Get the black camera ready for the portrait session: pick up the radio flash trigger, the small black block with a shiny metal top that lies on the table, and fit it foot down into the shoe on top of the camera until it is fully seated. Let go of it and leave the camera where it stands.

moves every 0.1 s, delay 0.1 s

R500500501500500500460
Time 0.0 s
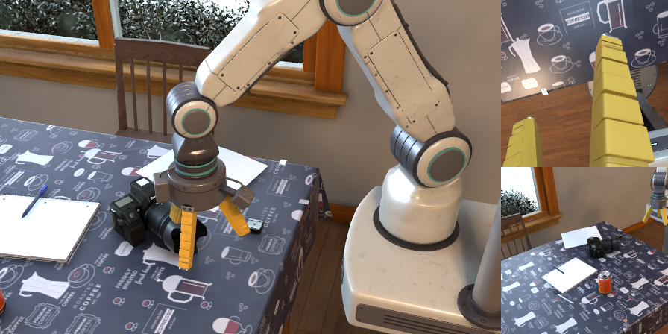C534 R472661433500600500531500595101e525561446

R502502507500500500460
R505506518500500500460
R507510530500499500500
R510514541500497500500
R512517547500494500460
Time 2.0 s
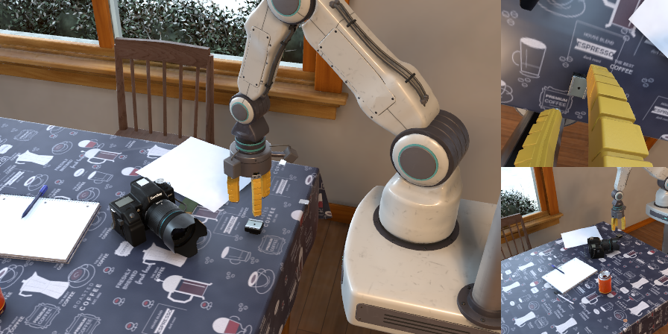C534 R494701510500600500476500597057e515578495

hold
R500500500
hold
R501508497
R501520492500501500500
R501527492500502500500
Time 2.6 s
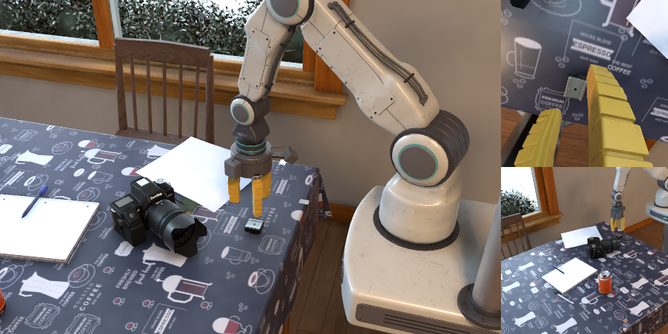C534 R494703510500600500476500597057e514580496

R500527495500503500500
R500522498
R500517499
R500511500
hold
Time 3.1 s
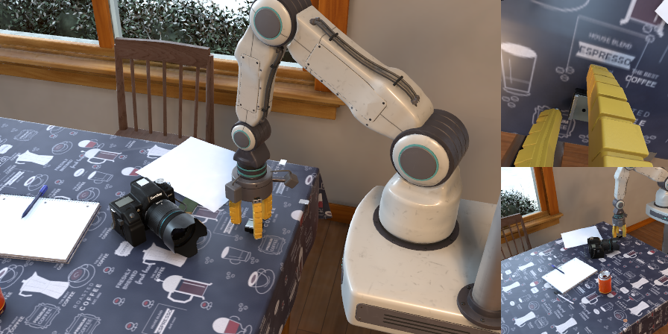C534 R494716508501600500479500598057e507591499

hold
R501499500500500500460
R501500500500500500460
R500500500500500500460
R500500500500500500460
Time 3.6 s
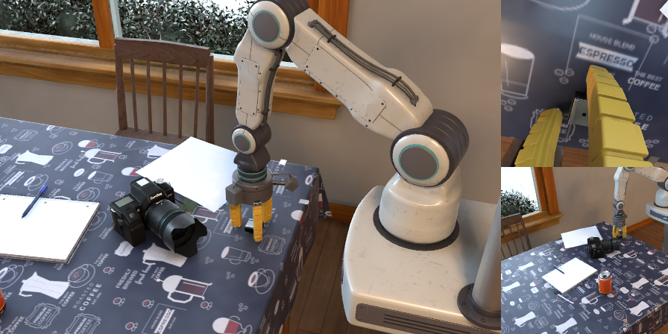C534 R494717508500600500479500598052e507591499

R500500501500500500460
R500500501500500500460
hold
hold
R500501500
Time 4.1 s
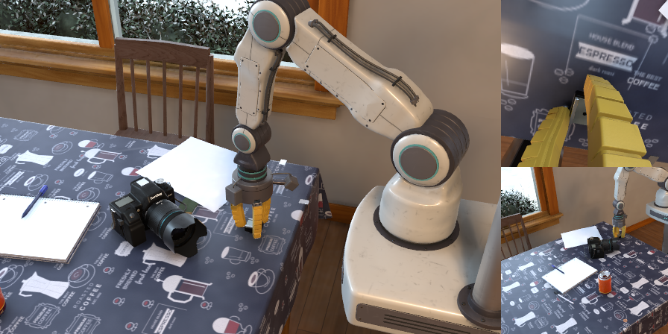C534 R494717508500600500479500598035e507591499

hold
hold
R499490500
R498476501
R494462502
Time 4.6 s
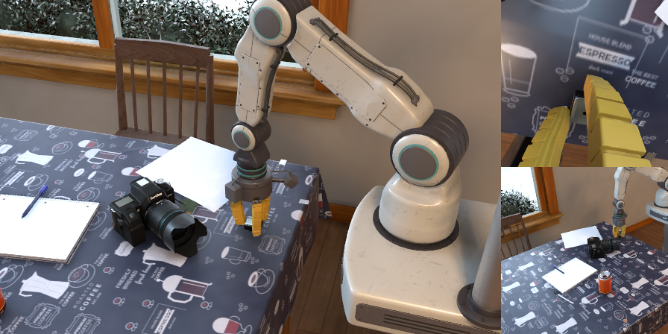C534 R494713508500600500479500598034e508590498

R489454503500501500500
R482452504501503501500
R475454506501506501500
R468459508501509501500
R463464510501511502500
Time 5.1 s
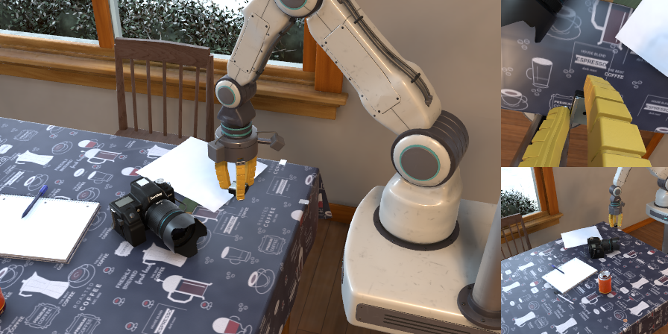C534 R484689510499600501485499599034e516574490

R458470511501512503500
R454475511501513503500
R452481512500513503500
R450485513500513503500
R449489513500512503500
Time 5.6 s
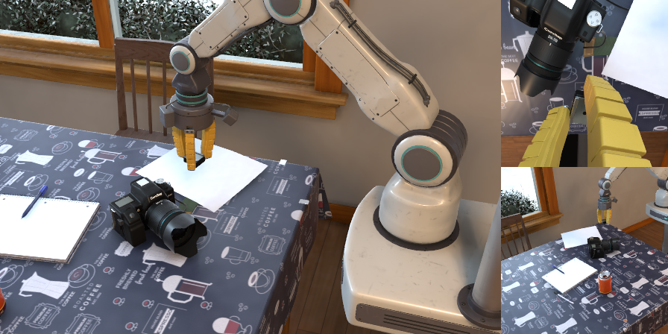C534 R460674517495600503510498600034e513576488

R449492513501512504500
R455495511501511504500
R461497510500509503500
R467499509500507503500
R473500507500505502500
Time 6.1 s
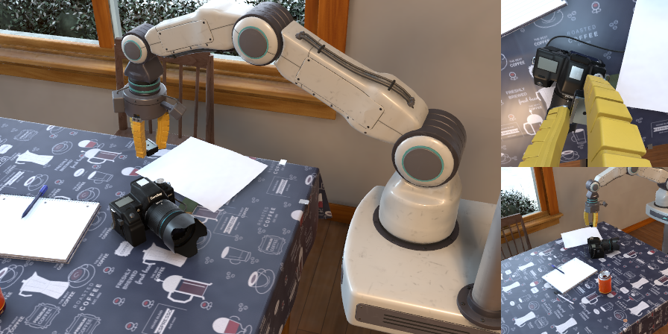C534 R435671523492600504530498595034e500595491

R480499505500503502500
R489499503
hold
hold
hold
